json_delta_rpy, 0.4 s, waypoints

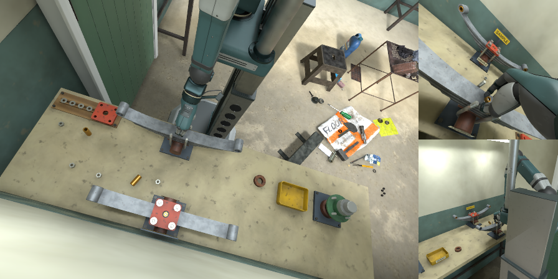R 108 408 135, 0 0 -100, 16 99 0, 7, tips 16 32 124, 16 63 125, 6 43 74. Base. Camera 83 741 866, -10 -41 -91, -95 -23 21

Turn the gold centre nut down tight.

{"arm": {"position": {"x": 9.1, "y": 18.2, "z": 0.0}, "rotation": {"roll": 0.0, "pitch": 0.0, "yaw": -0.7}, "grip": 0.06, "thumb": {"thumb_x": -0.6, "thumb_y": -0.3, "thumb_z": -0.4}, "index": {"index_x": -0.3, "index_y": -1.7, "index_z": -0.1}, "middle": {"middle_x": -0.8, "middle_y": 0.2, "middle_z": -0.5}}}
